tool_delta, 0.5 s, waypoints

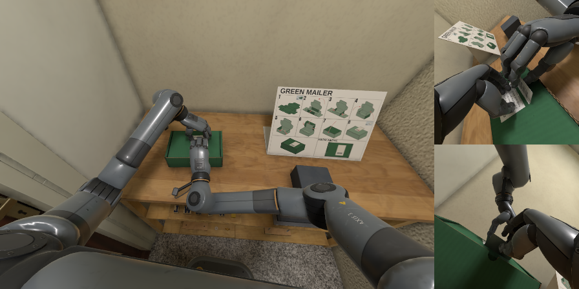R -78 508 415, -3 46 89, -2 -89 46, 17, tips 17 30 123, 25 64 124, 6 64 125, -14 64 121. L -80 527 467, -1 100 1, -100 -1 0, 27, tips 16 -24 123, 25 -67 124, 6 -68 124, -15 -70 121. Base. Head 8 50. Camera 616, 0 76 64, 100 0 0

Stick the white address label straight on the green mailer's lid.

R498526485500500500499t499502499i500500500m500500500r500500500 L500500516501501500498t501497500i500499501m500500501r499499500 B500500500 E501500
